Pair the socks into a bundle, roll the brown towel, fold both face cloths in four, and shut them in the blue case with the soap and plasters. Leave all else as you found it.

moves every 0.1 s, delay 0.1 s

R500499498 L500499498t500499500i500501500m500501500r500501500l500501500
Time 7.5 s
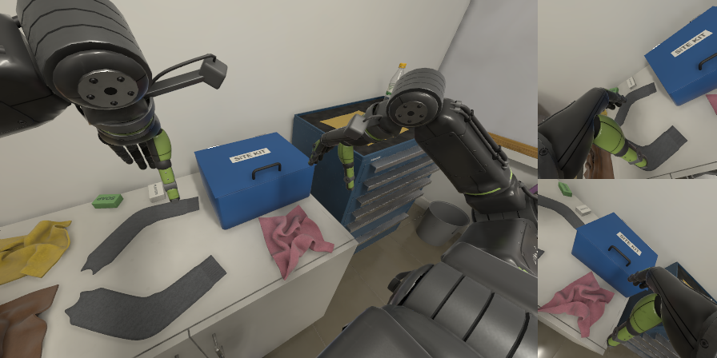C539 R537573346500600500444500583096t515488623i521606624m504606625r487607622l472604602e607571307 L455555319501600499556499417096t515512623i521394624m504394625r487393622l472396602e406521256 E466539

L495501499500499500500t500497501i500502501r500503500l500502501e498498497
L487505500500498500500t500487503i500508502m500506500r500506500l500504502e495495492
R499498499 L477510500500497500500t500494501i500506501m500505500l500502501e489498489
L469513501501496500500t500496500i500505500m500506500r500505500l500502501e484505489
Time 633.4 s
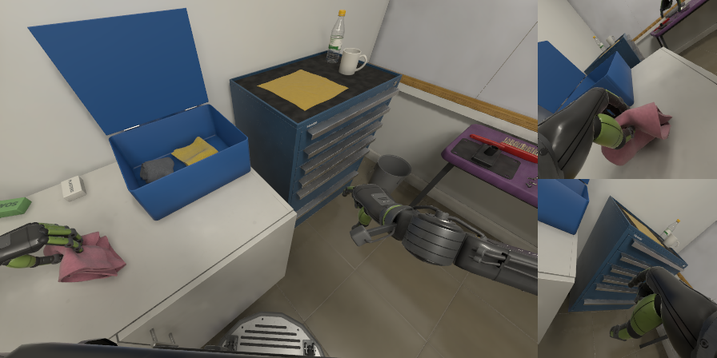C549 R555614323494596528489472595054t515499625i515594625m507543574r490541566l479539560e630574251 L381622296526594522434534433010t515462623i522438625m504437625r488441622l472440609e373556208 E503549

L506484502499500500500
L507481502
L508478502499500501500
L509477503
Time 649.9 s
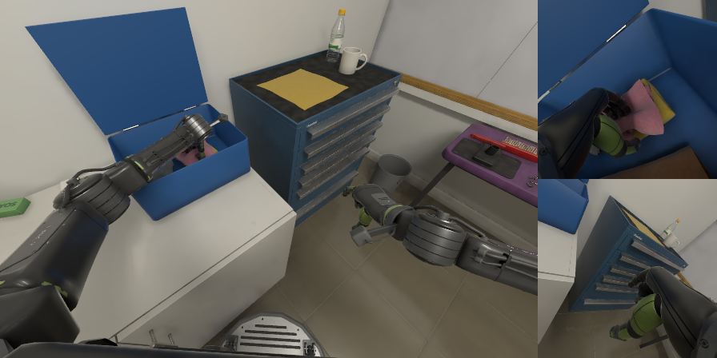C549 R555614323494596528489472595054t515499625i515594625m507543574r490541566l479539560e630573251 L431631397495599510569510429050t515486624i521421625m504421625r487420622l473418610e416581305 E503549

L501500497499500499500i500496500r500496500
L501499497t500506500i500494500m500494500r500494500
L501499497t500504500l500497499
L501499497500500499500t500505500i500495500m500495500r500495500l500496499
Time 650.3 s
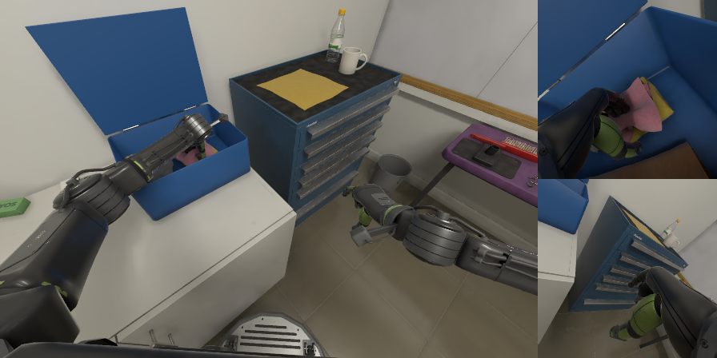C549 R555614323494596528489472595054t515499625i515594625m507543574r490541566l479539560e630573251 L432631396496600508569509429062t515492624i521415625m504414625r487414622l472412610e416581305 E503549

L501499498l500496499
L501499498t500503500i500497500m500497500r500497500l500497499
L500499498499500500500
Lm500499501
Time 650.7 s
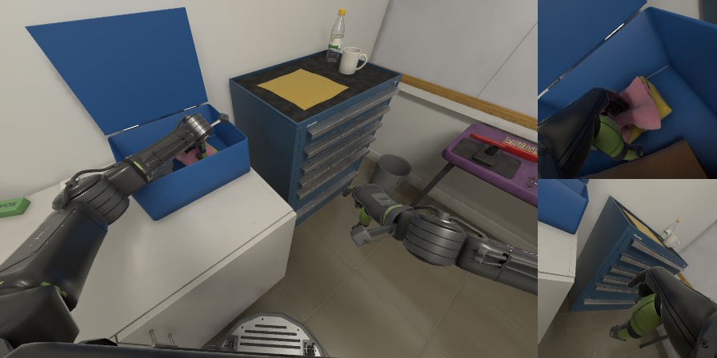C549 R555614323494596528489472595054t515499625i515594625m507543574r490541566l479539560e630573251 L433631396497600508569508429072t515497624i521410625m504410625r487409622l472408608e416581305 E503549

L500499499
hold
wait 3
L500495499
L500489498
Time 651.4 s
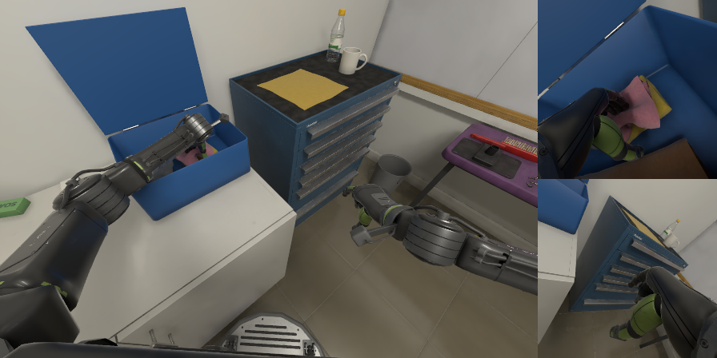C549 R555614323494596528489472595054t515499625i515594625m507543574r490541566l479539560e630573251 L433631395497600507569507428074t515498624i521409625m504409626r487408622l472407608e416581305 E503549

L500483498501500500500
L501481497
L501478497
L501476497
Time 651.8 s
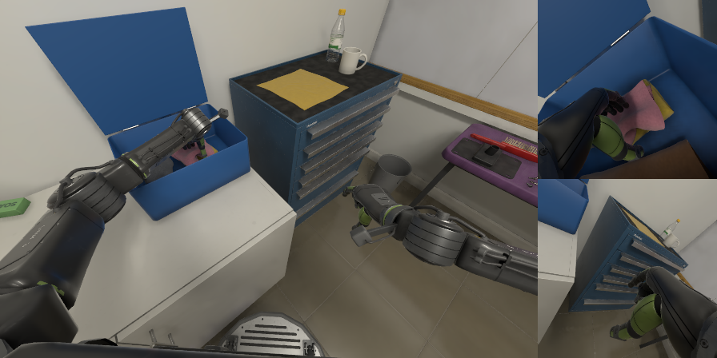C549 R555614323494596528489472595054t515499625i515594625m507543574r490541566l479539560e630573251 L433625395497600508570508429074t515498624i521409625m504409626r487408622l472407608e415580305 E503549

L501477498501500501500
L501481498
L500485498
L500490498
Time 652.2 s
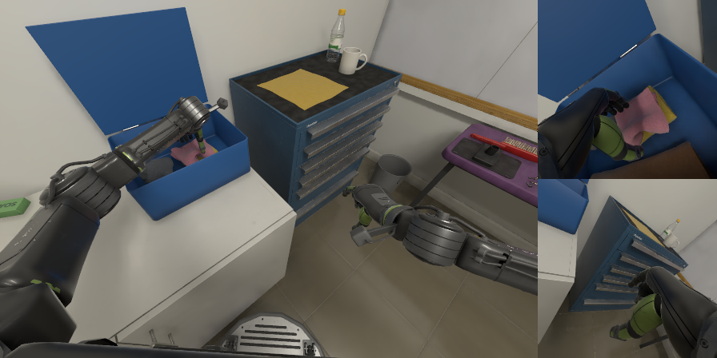C549 R555614323494596528489472595054t515499625i515594625m507543574r490541566l479539560e630573251 L434616394496600509569509429074t515498624i521409625m504409626r487408622l472407608e414577306 E503549

L500495498
hold
hold
L499499499500503500500
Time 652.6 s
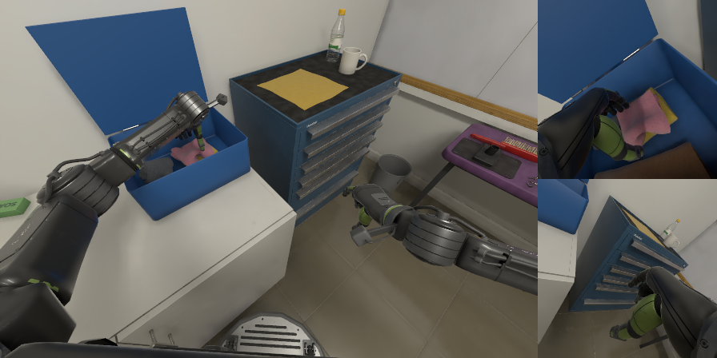C549 R555614323494596528489472595054t515499625i515594625m507543574r490541566l479539560e630573251 L434614394496600509569509429074t515498624i521409625m504409626r487408622l472407608e413576306 E503549

L499499499500506500500t500498500i500501500r500501500l500501500
L499499499499510500500m500502500
L499499499499513500500m500500499r500503500l500502501
L498500498499515500500t500494500i500503500m500501499r500502500e486497494
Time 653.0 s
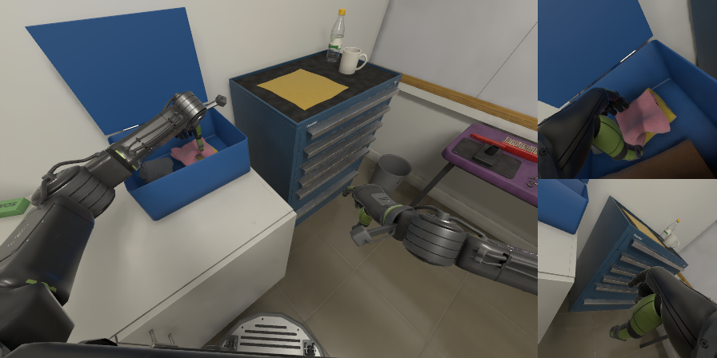C549 R555614323494596528489472595054t515499625i515594625m507543574r490541566l479539560e630573251 L434614394497600509563509423072t515496624i521410625m504409626r487409622l472408608e411576305 E503549

L499500498499516500500t500497500m500503500r500503500l500502501
L499500499499516500500t500494500i500503500m500502500
L499501499499516500500t500499500i500502500m500503500r500502500l500502500
L499501499499516500500m500502500l500502500
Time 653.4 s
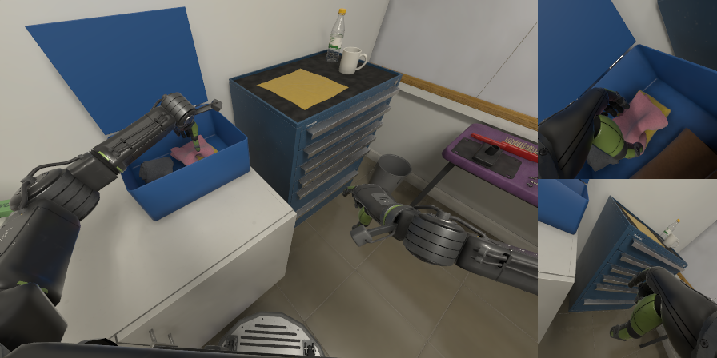C549 R555614323494596528489472595054t515499625i515594625m507543574r490541566l479539560e630573251 L434614394498600507543507410065t515492624i521413625m504412625r487412622l472410609e406575302 E503549

L498501498499516500500t500500501m500500501r500502500l500502500
L499501498499516500500t500500501i500502500m500502500
L499501499499516500500t501500500i500501500m500501500r500503500l500502500
L499501499499516500500t500495499i500503500r500502500
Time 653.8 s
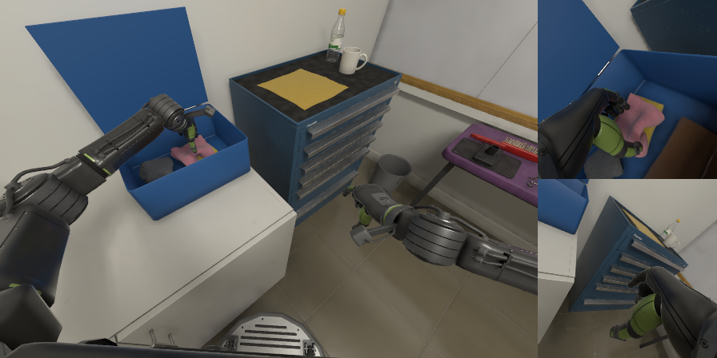C549 R555614323494596528489472595054t515499625i515594625m507543574r490541566l479539560e630573251 L433615393499600506521506402063t515491625i521414625m504413625r487414622l472412609e402575299 E503549

L499502498499516500500t500498499i500503500m500503500r500502500l500502500
L499502498499516500500t500498500i500503500
L499502498499516500500t500493500i500506500m500505500r500502500l500502500
L499503498499516500500t500498500i500501500m500501500l500501500
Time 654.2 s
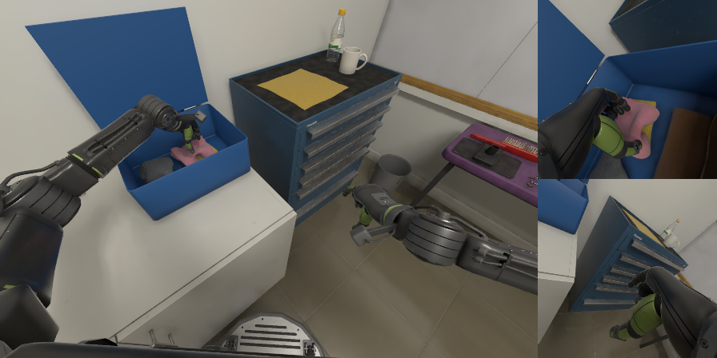C549 R555614323494596528489472595054t515499625i515594625m507543574r490541566l479539560e630573251 L433616393500600504496504400057t515488624i521417625m504416625r487416622l472415609e399575298 E503549

L499504498499516500500t500494500i500503500m500501500r500502500l500501500
L500504499499516500500t500502500i500499500m500501500l500501500
L500504498499516500500t500501500i500501500m500501500r500502500l500502500
L500505498499516500500m500502500
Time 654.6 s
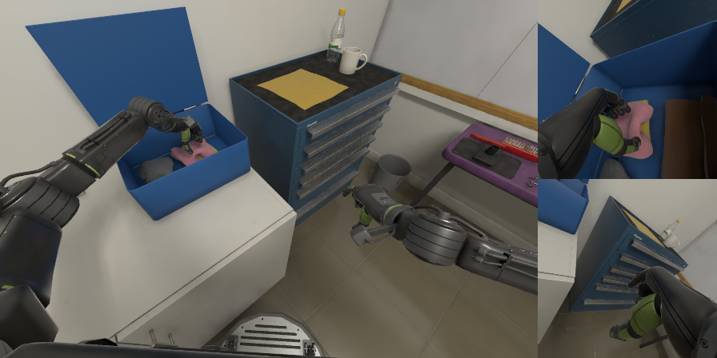C549 R555614323494596528489472595054t515499625i515594625m507543574r490541566l479539560e630573251 L433618393501600502473502404049t515483624i521421625m504418625r487418622l472417609e399575298 E503549

L500506498499516501500m500501500r500502500l500502500
L500506498499516501500t500495500i500502500m500501500l500501500
L500506497499516500500t500499500m500503500r500502500l500501500
L500506497499515500500t500496500i500502500m500502500l500501500
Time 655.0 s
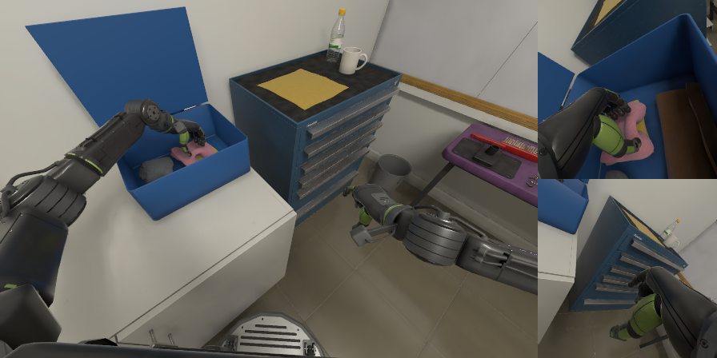C549 R555614323494596528489472595054t515499625i515594625m507543574r490541566l479539560e630573251 L433621392500600500451501413049t515484624i521421625m504420625r488420622l472419609e402575299 E503549

L500506498500513501500t500501500m500502500
L500504499500509501500
L500502498500506500500
hold
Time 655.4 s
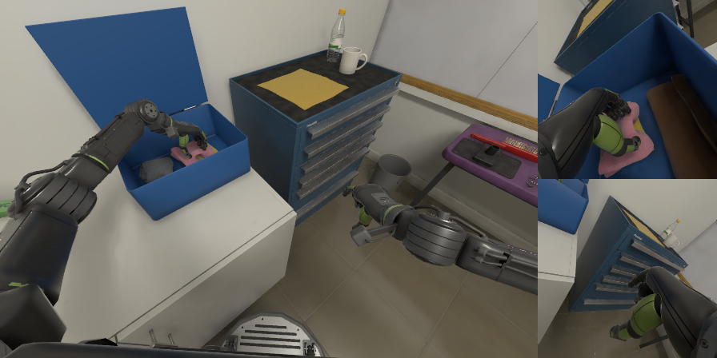C549 R555614323494596528489472595054t515499625i515594625m507543574r490541566l479539560e630573251 L433624392500600500435499424045t515483624i521423625m504422625r488422622l472420609e405576301 E503549

L500500499500501500500
L500499499
hold
L500499499
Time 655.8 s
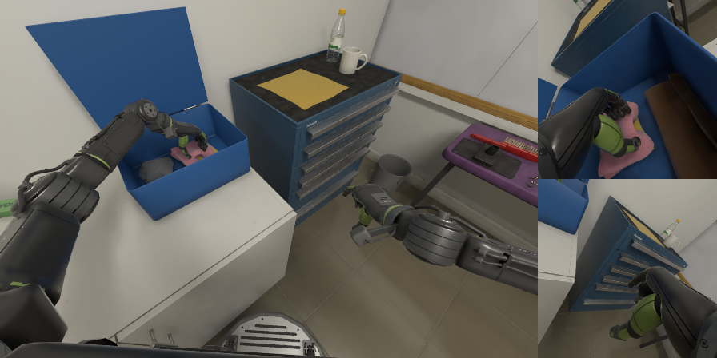C549 R555614323494596528489472595054t515499625i515594625m507543574r490541566l479539560e630573251 L433625392500600500433500426046t515483624i521423625m504422625r488422622l472420609e406576302 E503549

L500502499
L500504499
L500506500
L500507500t500501500i500499500e503499503
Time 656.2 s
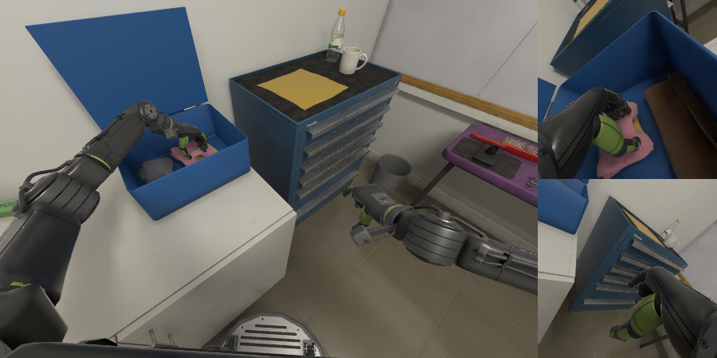C549 R555614323494596528489472595054t515499625i515594625m507543574r490541566l479539560e630573251 L433626392500600500433500426046t515483624i521423625m504422625r488422622l472420609e406576302 E503549

L500508499
L499508499500500500500t500503500i500497500m500498500r500498500l500498500
L500509499t500502500
L500508500t500505500i500495500m500494500r500494500l500495500
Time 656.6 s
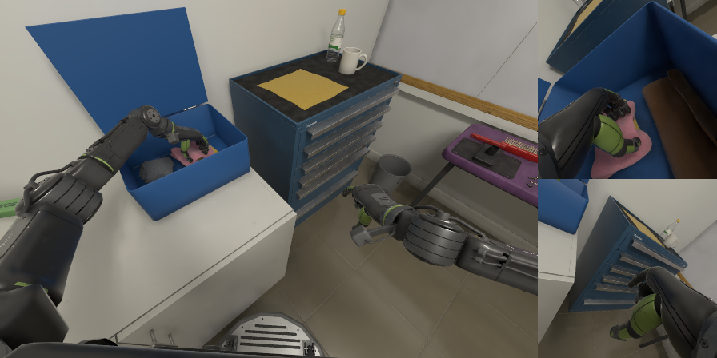C549 R555614323494596528489472595054t515499625i515594625m507543574r490541566l479539560e630573251 L433630392500600499433499426048t515485624i521422625m504422625r488421622l472419609e407577302 E503549

L500507499
L500507498t500505500i500495500m500493500r500495500l500495500
L500506498t500505500i500496500m500493500r500494500l500496500
L500505498t500505500i500496500m500492500r500494500l500497500
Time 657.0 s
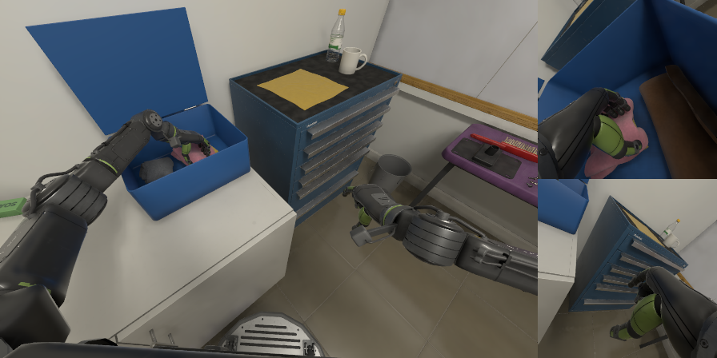C549 R555614323494596528489472595054t515499625i515594625m507543574r490541566l479539560e630573251 L433633392500600499433500426058t515489624i521416625m504416625r488416622l472414609e408579302 E503549

L501504499t500505500i500495500m500492500r500493500l501499500
L501503499t500505500i500495500m500492500r500493499l500496499
L500503499t500505500i500495500m500491500r500492499l500495498
L500502498t500506500i500495500m500491500r500492499l500494498
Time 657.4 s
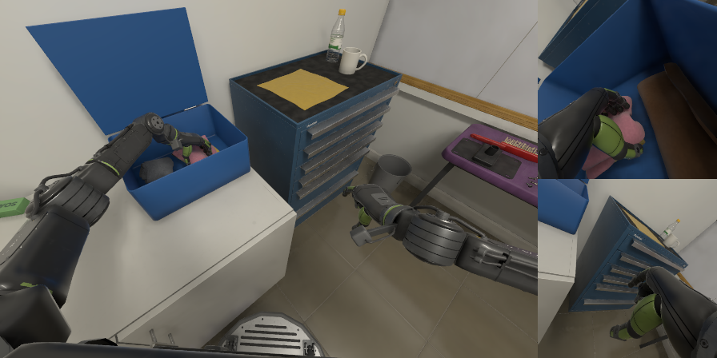C549 R555614323494596528489472595054t515499625i515594625m507543574r490541566l479539560e630573251 L433635392500600499433500426071t515495624i521410625m504408625r488408621l472410609e408580302 E503549

L501502498i500496500m500492500r499494500
Lt500504500i500497500m500494500r499495500l500496498
Li500498500
Lm500498500r500499500
